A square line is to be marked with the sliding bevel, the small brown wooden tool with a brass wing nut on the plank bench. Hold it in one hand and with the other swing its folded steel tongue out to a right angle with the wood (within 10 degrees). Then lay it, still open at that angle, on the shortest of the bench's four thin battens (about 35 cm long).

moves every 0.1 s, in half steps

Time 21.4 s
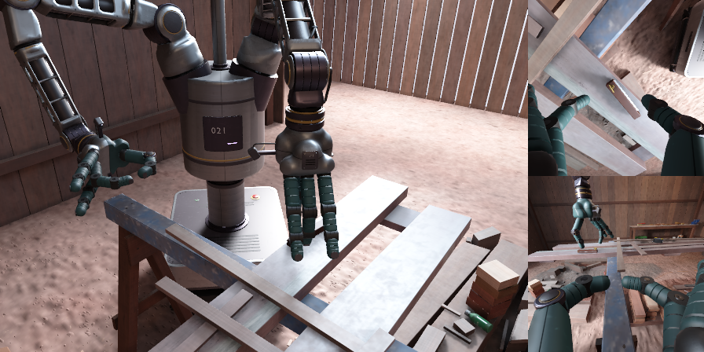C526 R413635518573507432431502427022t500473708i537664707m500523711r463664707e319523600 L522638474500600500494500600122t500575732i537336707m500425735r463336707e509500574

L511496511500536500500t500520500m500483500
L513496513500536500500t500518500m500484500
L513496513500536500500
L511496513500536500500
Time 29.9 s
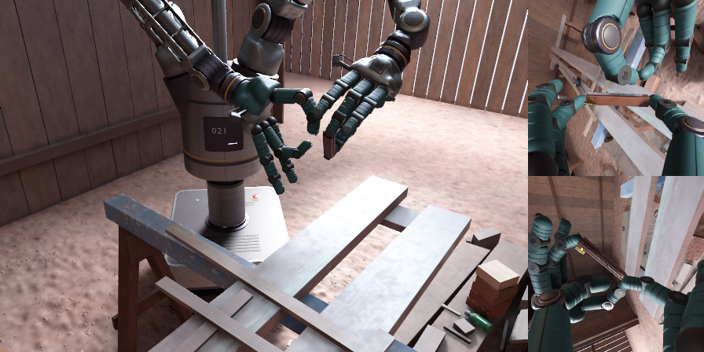C526 R531601505579536450470593520022t500473708i537664707m500524711r463664707e388489573 L541595495440564452512567573133t500586732i537376732m500425734r463375732e576472626

R492496501 L494494501
L494496501
hold
hold
hold
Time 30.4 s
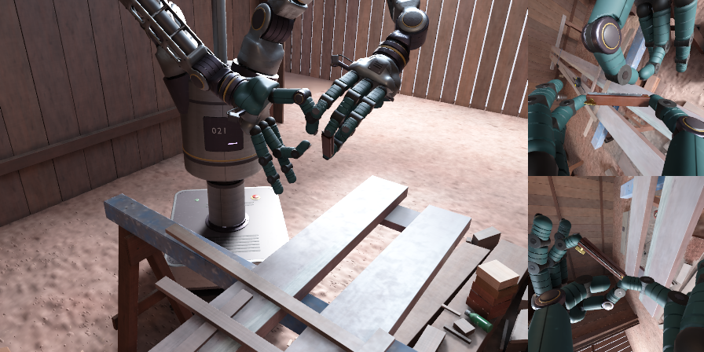C526 R530601505579536450470593520022t500473708i537664707m500524711r463664707e387489574 L540595495440564452512567573133t500586732i537376732m500425734r463375732e576472626

R511502491
R522508482
R526510478
R519508484
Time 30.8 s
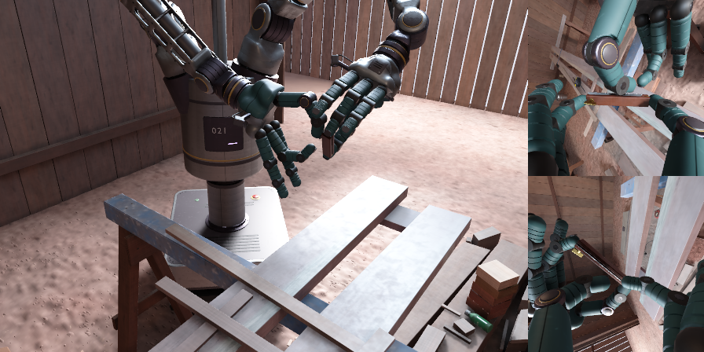C526 R534602502579536451470593520022t500473708i537664707m500524711r463664707e390492571 L540595494440564452512567573133t500586732i537376732m500425734r463375732e576472626

R515502487
R513502493
R508500497
hold
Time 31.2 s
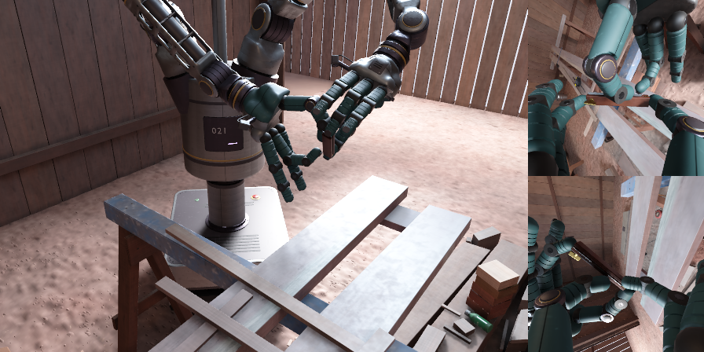C526 R537604500579536451470593520021t500474708i537664707m500523711r463664707e393494570 L541595494440564452512567573133t500586732i537376732m500425734r463375732e576472626

hold
hold
Rt500505500m500495500
hold
Rm500495500
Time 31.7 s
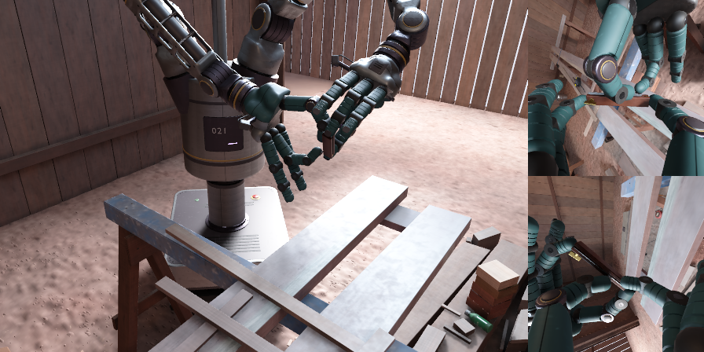C526 R537603500579536450470593520015t500476708i537664707m500520710r463664707e393494570 L540595495440564452513567573133t500586732i537376732m500425734r463375732e576472626

Rt500498500m500495500
Rm500495500
Rm500495500
Rm500495500
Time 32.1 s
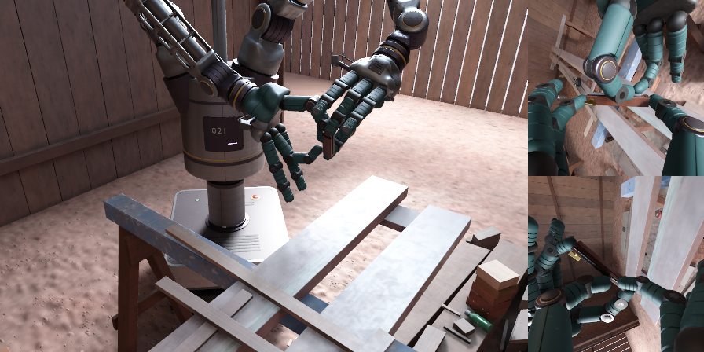C526 R537604500579536450470593520011t500475707i537664707m500514710r463664707e393494570 L540595494440564452512567573133t500586732i537376732m500425734r463375732e576472626

Rt500503499i500499501m500497498r500499501
Rt500509496i500492506m500488493r500492506
R498496500500500498500t500515493i500490508m500480487r500490508
Rt500516492i500490508m500477485r500490508
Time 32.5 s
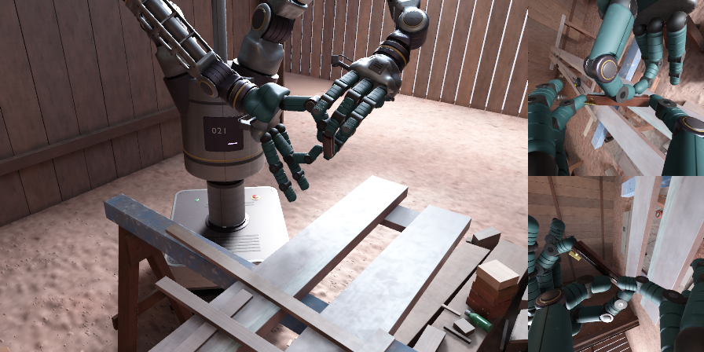C526 R537603500579536450470593520010t500476707i537656713m500514710r463656713e393494570 L540595494440564452513567573133t500586732i537376732m500425734r463375732e576472626

R498498500t500517491i500490508m500475484r500490508
Ri500490507r500490507
Ri500489507r500489507
Ri500489507r500489507
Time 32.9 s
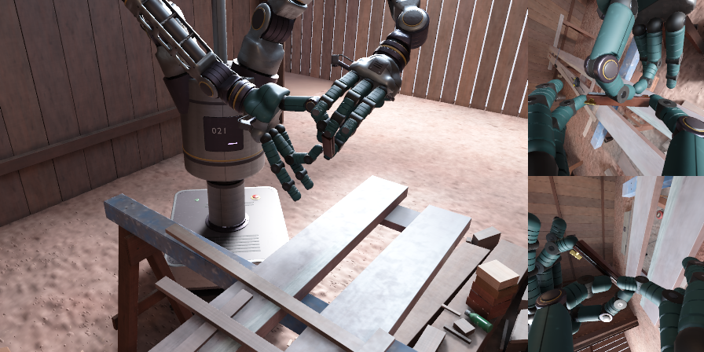C526 R537603500579536450470593518009t500477708i537643722m500514710r463643722e393494569 L540595494440565453514566574133t500586732i537376732m500425734r463375732e576472625

Ri500489506r500489506
Ri500489506r500489506
Ri500489506r500489506
Ri500490505r500490505
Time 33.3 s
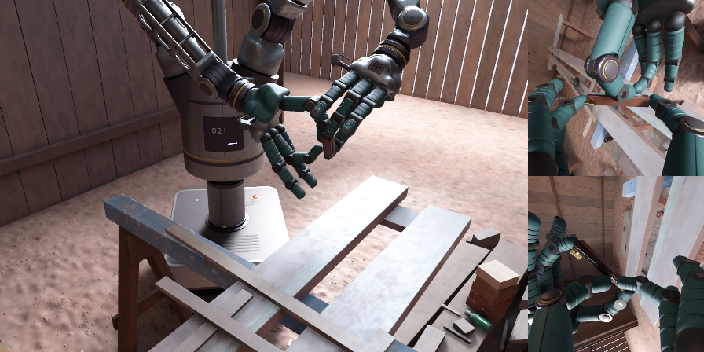C526 R537603500579536450469593518009t500477708i537629730m500514710r463629730e393494569 L540595494441565453514566574133t500586732i537376732m500425734r463375732e576472625

R496496502
R492496503
R488494505
R486492505
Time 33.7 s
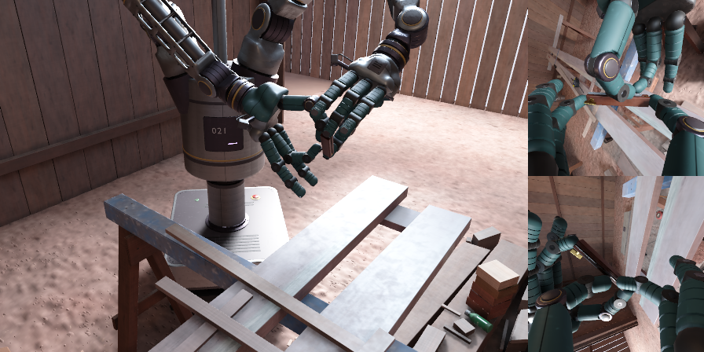C526 R536603500579536451469593518008t500476708i537625732m500513710r463625732e392493570 L540595495440565453514566574133t500586732i537376732m500425735r463375732e575472625

R486490505508498501500
R484488505514492505500e469498507
R482484502517488508500m500477486e459498509
R478484504519486510500
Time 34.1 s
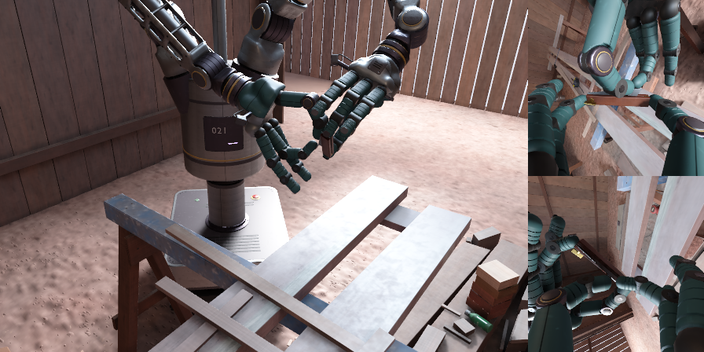C526 R533601501580543459463590522008t500476709i537625732m500513710r463625732e388491572 L540595495440565453513566574133t500586732i537376732m500425735r463375732e576472625

R478484502519484512500
R478484502519484512500
R478482498519486510500
R476482496519486510500
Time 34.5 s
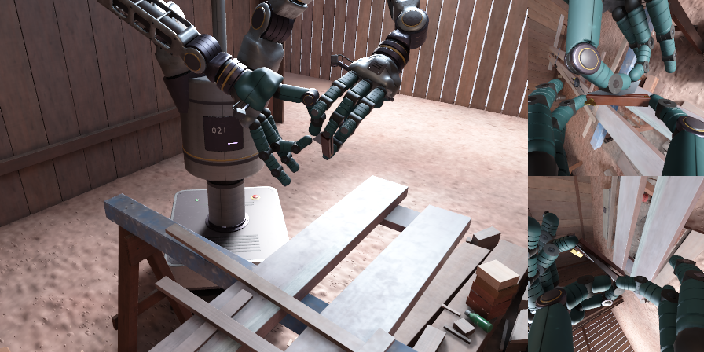C526 R530599502579556474451583527008t500476709i537625732m500512710r463625732e374499571 L540595495440565453513566574133t500586732i537376732m500425735r463375732e576472625

R476480496519484508500
R478480494519484508500
R478482494517486508500
R482482494517486508500
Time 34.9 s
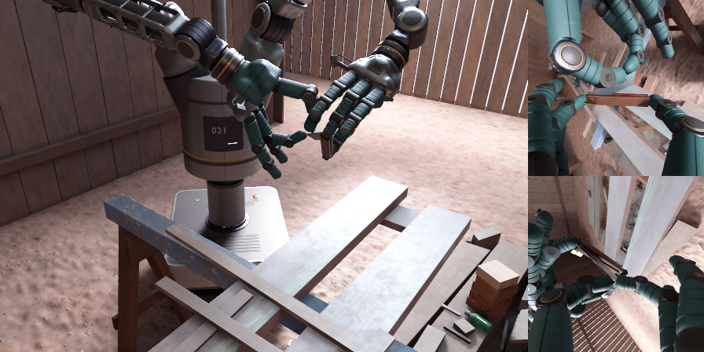C526 R526596502576564490440575529008t500476709i537625732m500512710r463625732e367515567 L540595494440565453513566574133t500586732i537376732m500425735r463375732e576472625

R486488497514492505500
R492494497t500518488m500479486
hold
hold
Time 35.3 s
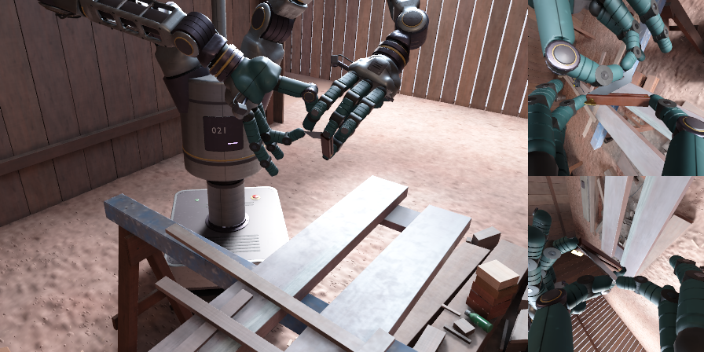C526 R526595502575566495438573529008t500476709i537625732m500512710r463625732e368518565 L540595494440565453513566574133t500586732i537376732m500425735r463375732e576472625

hold
hold
R494498497492494499500t500510494m500488493
R494498497482484500500t500501500m500499500
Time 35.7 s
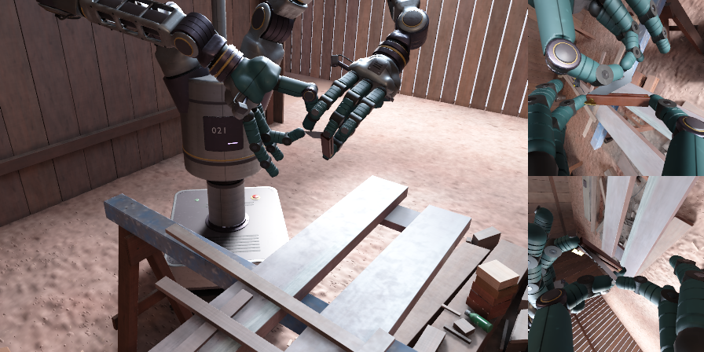C526 R525595502575566495437574524007t500476709i537625732m500511710r463625732e367519565 L540595494440564453513566574133t500586732i537376732m500425735r463375732e576472625

R496496500476478502500t500499500m500501500
R500494502474478502500t500498500m500503500
R502494504472478502500t500497500i500503499m500504500r500503499
R502496502472476502500t500494500i500520489m500511501r500520489
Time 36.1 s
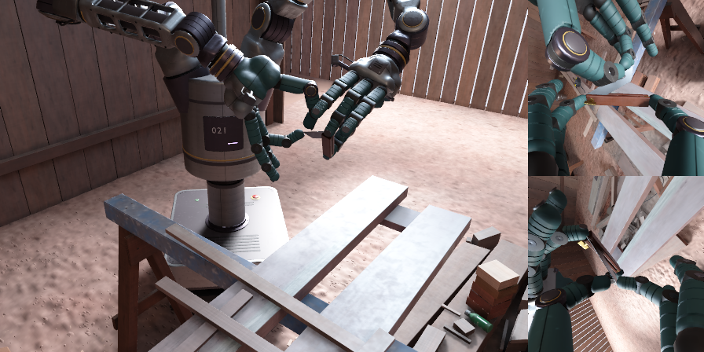C526 R526595502575566495434575499012t500474709i537627731m500514710r463627731e366523565 L540595495440564452512567573133t500586732i537376732m500425735r463375732e576472626

R504498500474476502500t500497500i500526485r500526485
R506500499474476502500t500500499i500525484r500525484
R510506499474476502500i500518487r500518487
R514506497474476502500i500513490r500513490
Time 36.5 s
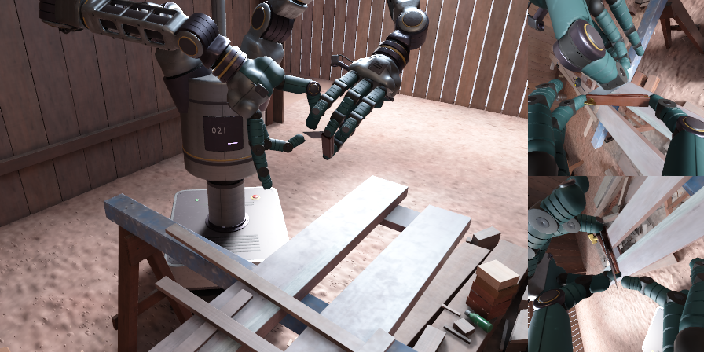C526 R527596501574567495435571473022t500473708i537657713m500523711r463657713e367527563 L540595495440564452512567573133t500586732i537376732m500425735r463375732e576472626

R516508495472476502500t500501500i500509493r500509493
R516510495474478502500i500505496r500505496
R510506499484486501500
hold
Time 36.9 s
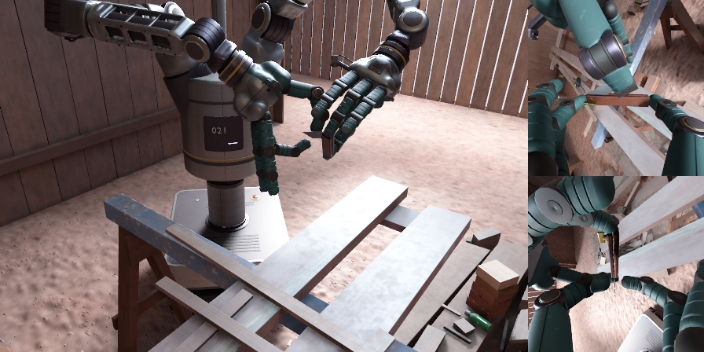C526 R530598500574567495439565454021t500474708i537664707m500523711r463664707e370532561 L540595494440564452512567573133t500586732i537376732m500425735r463375732e576472626

R498494504500500500500
R498494504
hold
Rt500505500m500495500
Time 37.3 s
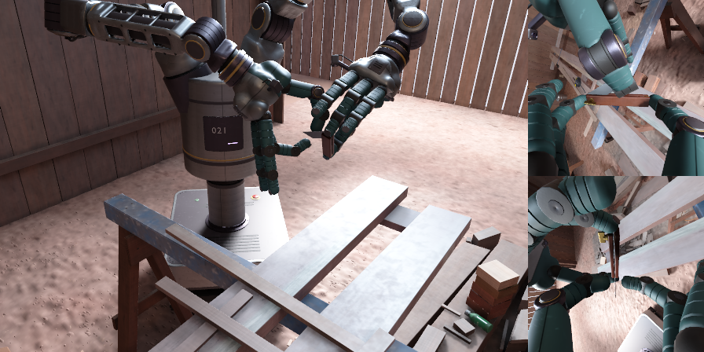C526 R530598500574567496439565454021t500474708i537664707m500523711r463664707e370532561 L540595495440564452512567573133t500586732i537376732m500425735r463375732e576472626

hold
R498496502t500505500m500495500
Rt500504500m500495500
Rt500503500m500495500
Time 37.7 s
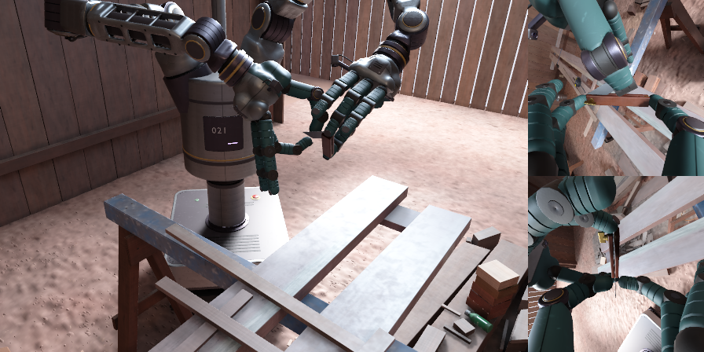C526 R530598500574567495439565455008t500480708i537664707m500516711r463664707e370532561 L540595495440564452512567573133t500586732i537376732m500425735r463375732e576472626

Rt500504500m500495500
Rt500504500m500495500
Rt500504500m500495500
Rt500504500
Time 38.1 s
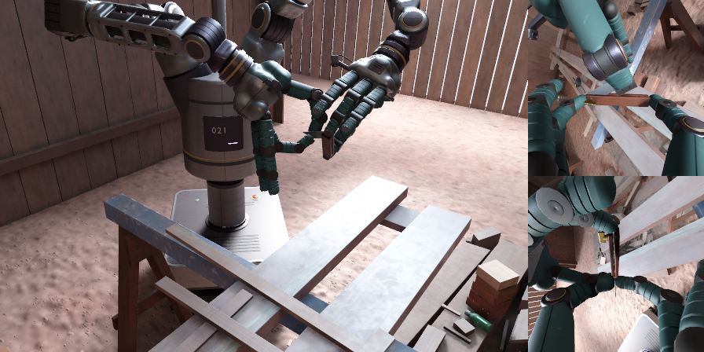C526 R531598500574567496439565455000t500483708i537664707m500511711r463664707e370532561 L540595495440564452512567573133t500586732i537376732m500425735r463375732e576472626

Rt500500499m500499499
Rt500505496i500497502m500491494r500497502
Rt500510493i500493506m500482488r500493506
Rt500514491i500490508m500476484r500490508
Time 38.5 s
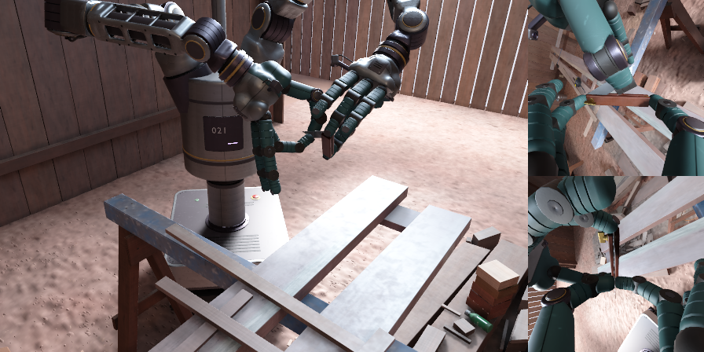C526 R531598500574567496439565455000t500485707i537659711m500508709r463659711e370532561 L540595495440564452512567573133t500586732i537376732m500425735r463375732e576472626

Ri500490508m500478486r500490508
Rt500514492i500490508m500478486r500490508 Lm500546493r500501500
Ri500490507r500490507
Ri500489507r500489507
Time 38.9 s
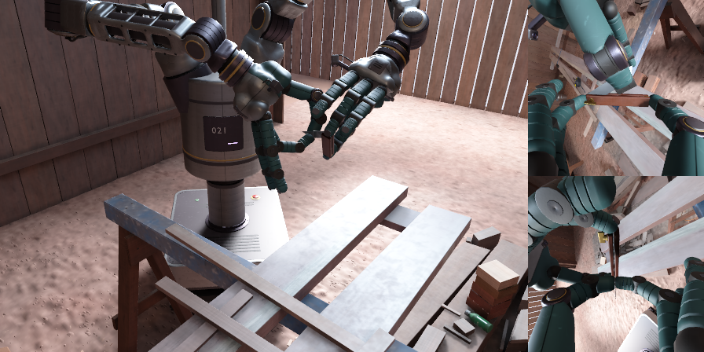C526 R531598500574567496439565455000t500485706i537646721m500508709r463646721e370532561 L540595495440564452512567573133t500586732i537376732m500425734r463376732e576472626

Ri500489507r500489507
Ri500489506r500489506
Ri500489506r500489506
hold
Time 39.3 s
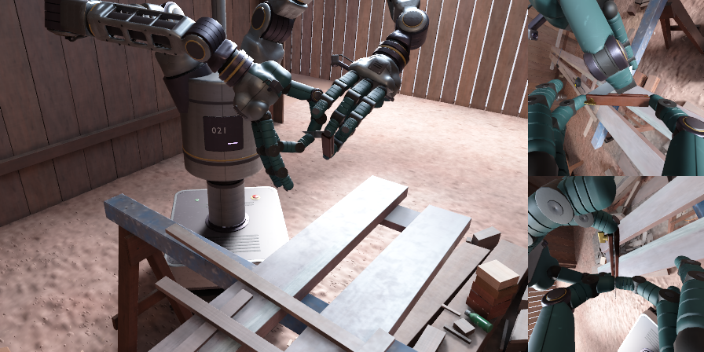C526 R531598500574567496439565455000t500486706i537632729m500508709r463632729e370532561 L540595495440564452512567573133t500586732i537376732m500425734r463376732e576472626

Ri500493503r500492504
R498494504
Ri500495502r500495502
hold
hold
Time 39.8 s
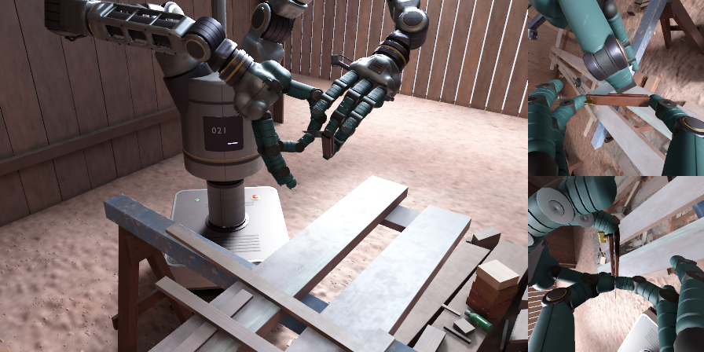C526 R531598500574567495439565455000t500486707i537625732m500508709r463625732e370532561 L540595495440564452512567573133t500586732i537376732m500425734r463376732e576472626

Lt500477502i500500501m500534499
Lt500488504i500502501m500514501r500502501
Lt500515504i500505502m500494505r500505502
Lt500523502i500507502m500466501r500506502
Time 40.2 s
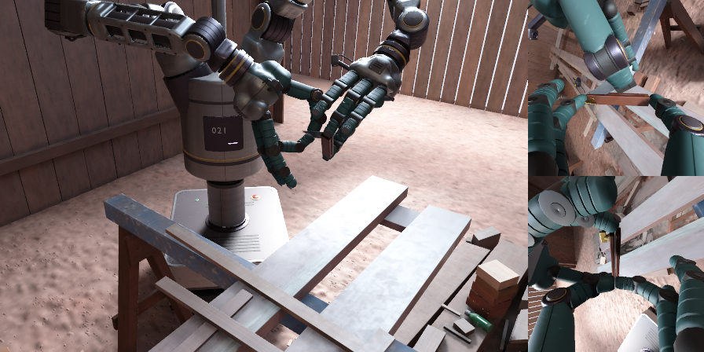C526 R531598501574567496439565455000t500486706i537625732m500508709r463624732e370532561 L540595495440564452512567573144t500593736i537379733m500421738r463379733e576472626

Lt500527498m500466499r500505502
hold
Lt500509498m500486497
Rt500513492m500479486 Lt500504499
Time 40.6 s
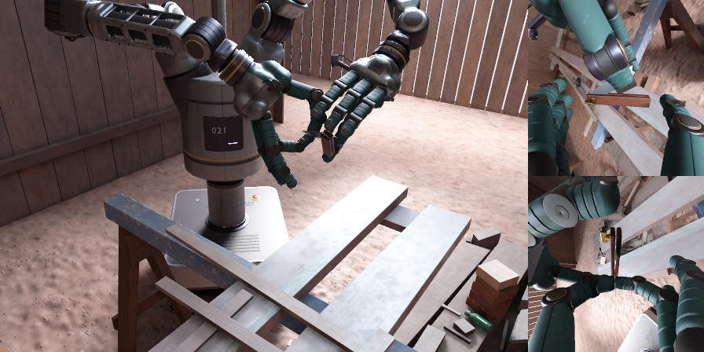C526 R531598501574567496439565455000t500486706i537625732m500508709r463624732e370532561 L540595495440564452512567573201t500615733i537383734m500386735r463383735e576472626

Rt500512492 Lt500505499
L507488511t500493499i500507501m500506500r500506500
Rt500513492m500478486 L522472524502498500500t500489499i500512500m500512500r500512500
Rt500512492m500479486 L533464535506496503500t500490499i500512500m500511499r500511499
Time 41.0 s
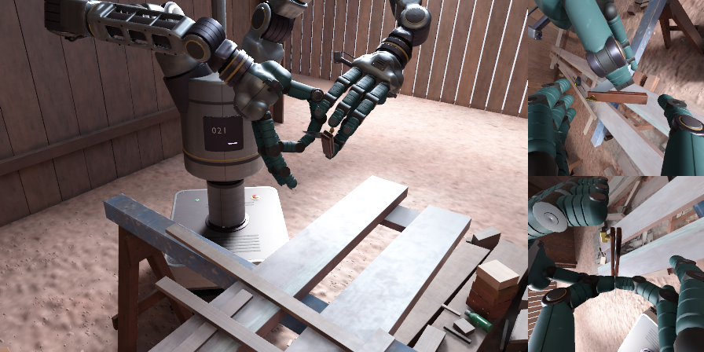C526 R531598500574567496439565455000t500486706i537625732m500508709r463624732e370532561 L543592497440564451511567574186t500608732i537393735m500394735r463393735e576471628

Rt500513492m500478486 L531468537508492505500t500493499i500511499m500510499r500510499
L523484530513488509500t500494500i500512500m500511500r500511500
L514496523517482514500t500494500i500512500m500512500r500512500
L507504517519478518500t500494500i500512500m500512500r500512500
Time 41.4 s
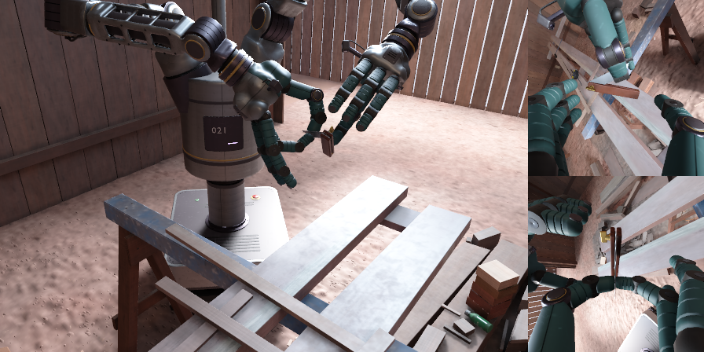C526 R530598500574567496439565455000t500486706i537625732m500508709r463624732e370532561 L548590503441564451499559580165t500601732i537408735m500407735r463407735e576467632

L503508516521476518500t500493500i500512500m500512500r500512500
L505510516521476518500t500492500i500512500m500512500r500512500
L503508516520476520500t500492499i500512500m500512500r500512500
L501510516520476520500t500491499i500512500m500512500r500512500
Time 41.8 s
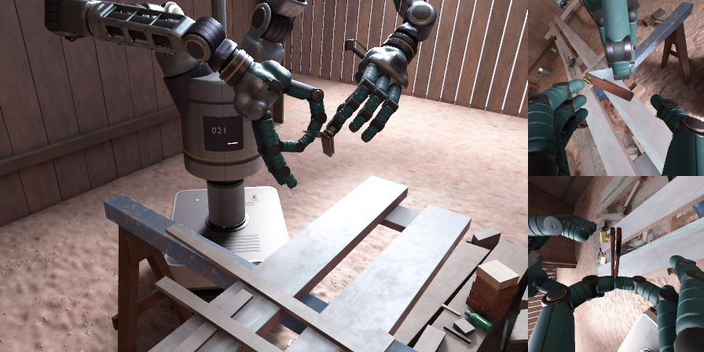C526 R531598501574567496439565455000t500486706i537625732m500508709r463624732e370532561 L549592505441563450477546586141t500592732i537423734m500422734r463422734e575467633

L503510516521476518500t500490499i500512500m500512500r500512500
L503510516521476518500t500489500i500512500m500512500r500512500
L503510516521476518500t500489500i500512500m500512500r500512500
L501510514520476520500t500488500i500512500m500512500r500512500
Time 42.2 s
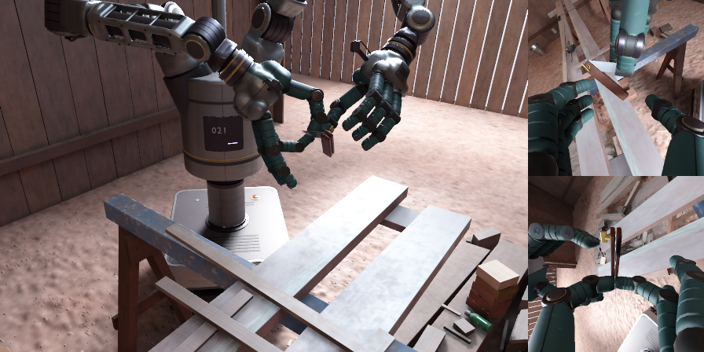C526 R531598501574567496439565455000t500486706i537625732m500508709r463624732e370532561 L550595508441563449456528585114t500580732i537438734m500437734r463437734e575466633

L501510514521476518500t500488500i500512500m500512500r500512500e495502490
L497508512521476518500t500489500i500512500m500512500r500512500e493502487
L493506507521476518500t500488500i500512500m500512500r500512500
L492506503521474518500t500488500i500512500m500512500r500512500
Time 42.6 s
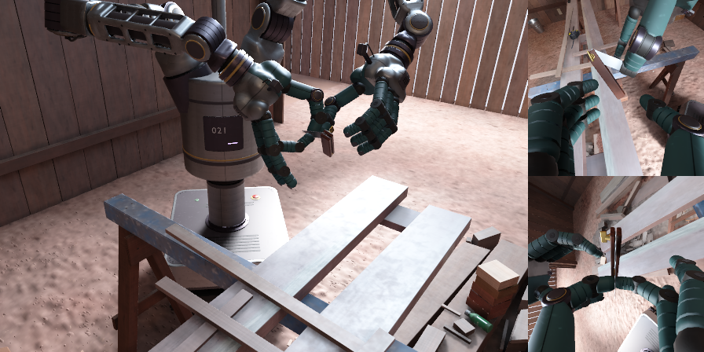C526 R530598501574567496439565455000t500486706i537625732m500508709r463624732e370532561 L549597509442563448439509579086t500566732i537452735m500452735r463451735e574466633

L494506503521474518500t500488500i500512500m500512500r500512500
L492506503519476518500t500488500i500511500m500511500r500512500
L490504503518476520500t500488500i500505500m500505500r500505500
L490506501520476520500t500488500i500504500m500504500r500505500
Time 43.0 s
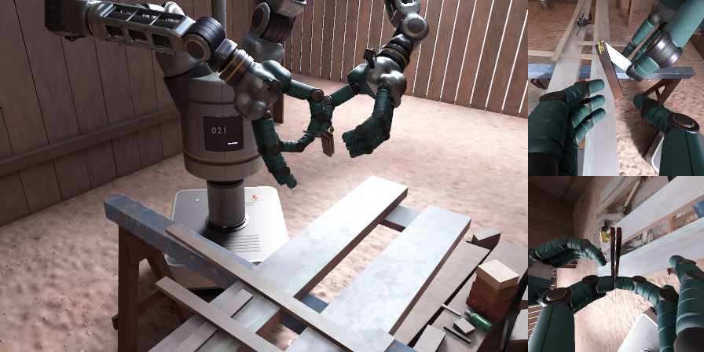C526 R531598501574567496439565455000t500486706i537625732m500508709r463624732e370532561 L548599510443563447426489567061t500552732i537463734m500463735r463463734e573466632

L492506501521474518500t500488500
L494506501521474518500t500488500
L492504503521476518500t500498500i500502500m500502500r500502500
L492502503515482515500t500492498i500506499m500506499r500505499
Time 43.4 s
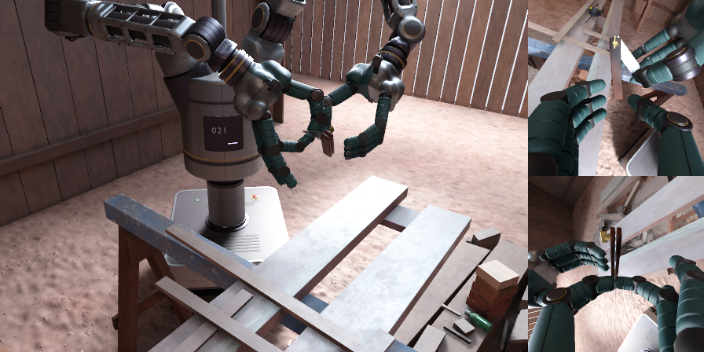C526 R531598501574567496439565455000t500486706i537625732m500508709r463624732e370532561 L547601510444563447419470550048t500542732i537466734m500466734r463466734e572465631

L494500501507490507500t500496500i500499500m500501500r500499500
Lt500494499i500502500m500502500r500502500
Lt500501501i500497501m500497501r500498501
Lt500500501i500498500
L498496502i500498500m500498500r500498500
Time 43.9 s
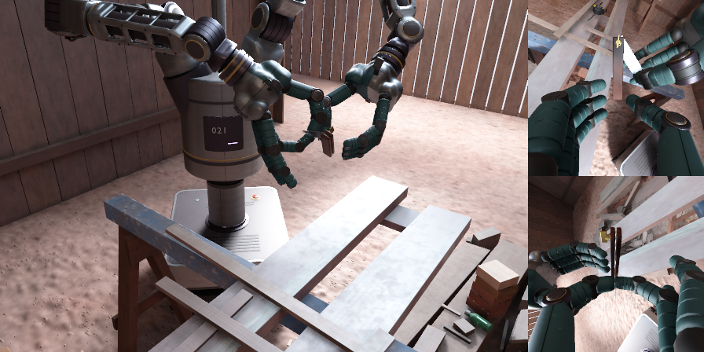C526 R531598501574567496439565455000t500486706i537625732m500508709r463624732e370532561 L547601510444563446418468547043t500538732i537466735m500466735r463467735e572465631

hold
hold
L490500495
L485504489
L479508484498502500500
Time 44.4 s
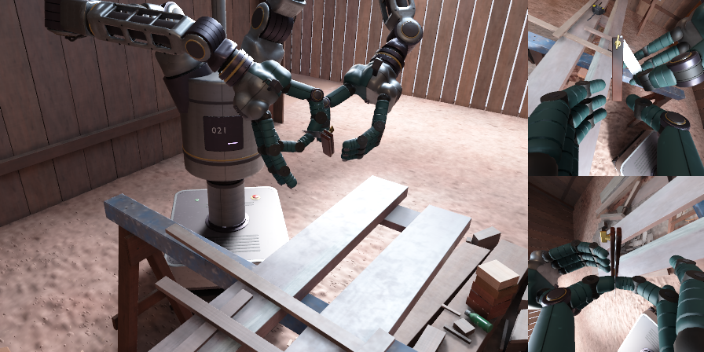C526 R531598501574567496439565455000t500486706i537625732m500508709r463624732e370532561 L546602508444563446418468547044t500537732i537465734m500466735r463465735e572466630

L479508486
L479508488
L479506488498500502500
L487502493
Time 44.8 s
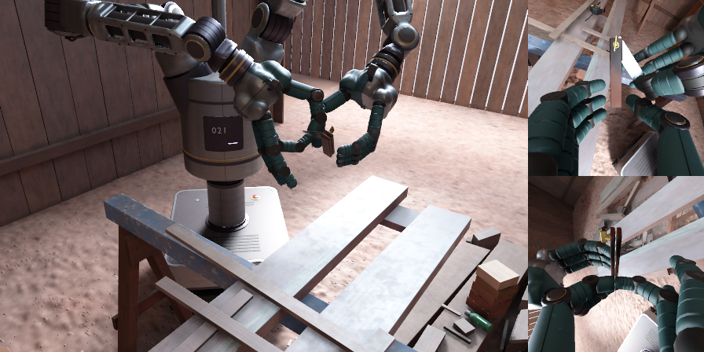C526 R531598501574567496439565455000t500486706i537625732m500508709r463624732e370532561 L542604505443562446419468548044t500537732i537465734m500466735r463465735e572468627

L494500497
hold
hold
Lt500497500i500503500m500503500r500503500
Lt500495500i500505500m500505500r500505500
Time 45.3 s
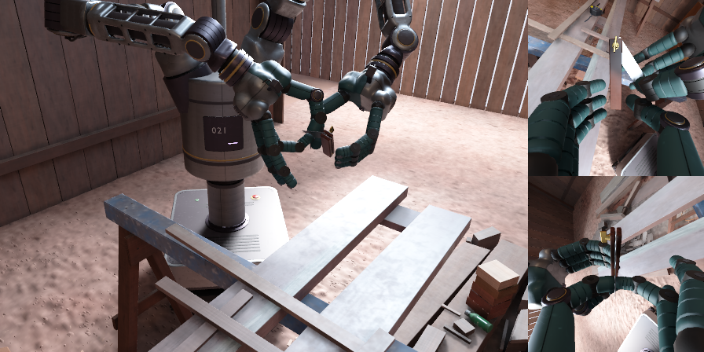C526 R530598500574567496439565455000t500486706i537625732m500508709r463624732e370532561 L542605505443562446419468548041t500536732i537467734m500467734r463467734e572469626

L498496502t500495500
Lt500495500i500505500m500505500r500505500
Lt500495500i500505500m500505500r500505500
Lt500495500i500505500m500505500r500505500
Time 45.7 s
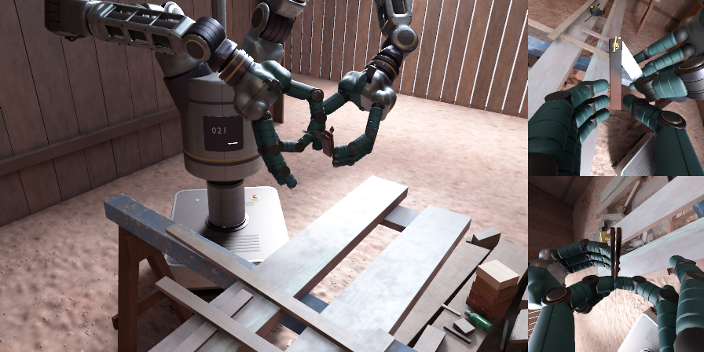C526 R531598500574567496439565455000t500486706i537625732m500508709r463624732e370532561 L542605505443562446419468548029t500530732i537473734m500473735r463473735e572469626

Lt500495500i500505500m500505500r500505500
Lt500495500i500505500m500505500r500505500
Lt500495500i500505500m500505500r500505500
Lt500500499i500499500m500500499r500505500
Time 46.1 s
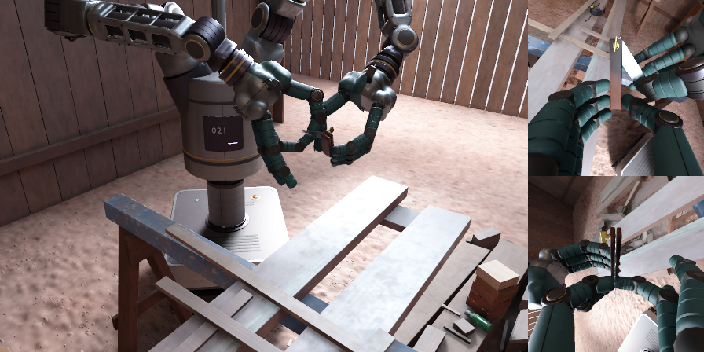C526 R530598501574567496439565455000t500486706i537625732m500508709r463624732e370532561 L542605504443562446419468548021t500526732i537477735m500477735r463479735e572469626

Lt500501500m500499500r500505500
Lr500505500
Lr500505500
Lr500505500
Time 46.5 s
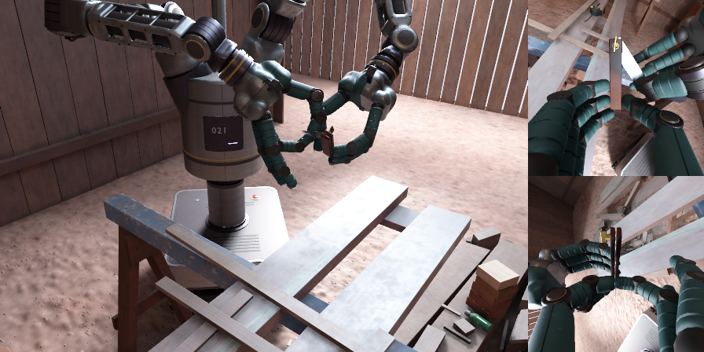C526 R531598500574567496439565455000t500486706i537625732m500508709r463624732e370532561 L542605505443562446419468548024t500527732i537475735m500476735r463485735e572469626

Li500501500r500505500
Lr500505500
Lt500494498i500503499m500504499r500502499
Lt500485494i500508497m500509497r500505497
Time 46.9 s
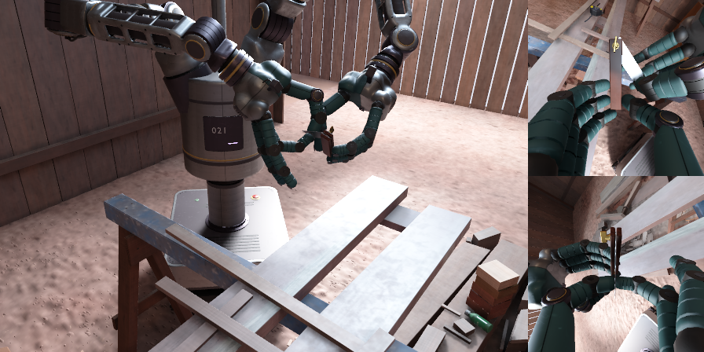C526 R531598501574567496439565455000t500486706i537625732m500508709r463624732e370532561 L542605505443562446419468548021t500526732i537476735m500477735r463490734e572469626

Lt500476490i500513495m500513495r500509495
Lt500476490i500514495m500514495r500509496
Li500514495m500516494r500507497
Li500515495m500518494
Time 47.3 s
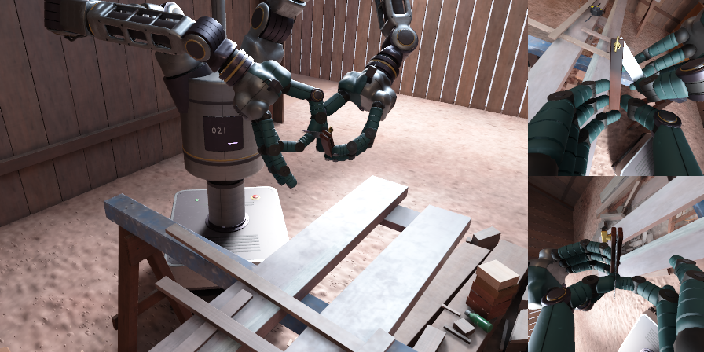C526 R531598501574567495439565455000t500486706i537625732m500508709r463624732e370532561 L542605504443562446418467548018t500521730i537476734m500475735r463499729e572469626

hold
hold
R492490499502498502500
R488484499504496504500
R482478498506492505500
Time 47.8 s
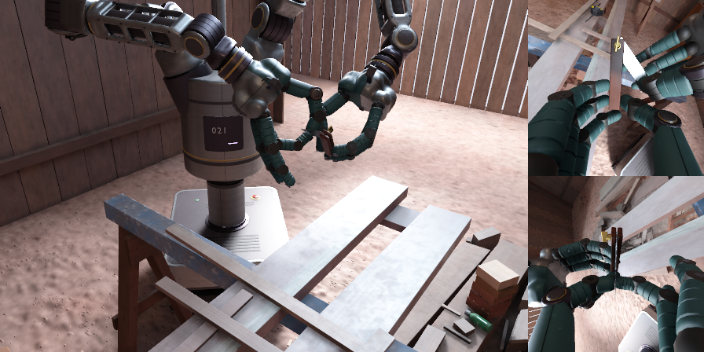C526 R529597501573568498438564455000t500486706i537625732m500508709r463624732e370531561 L542605504443562446418467548018t500521730i537477734m500475735r463500729e572468626

R478474496507490507500
R475472492509490507500
R477468488509490507500
R479470488509490509500
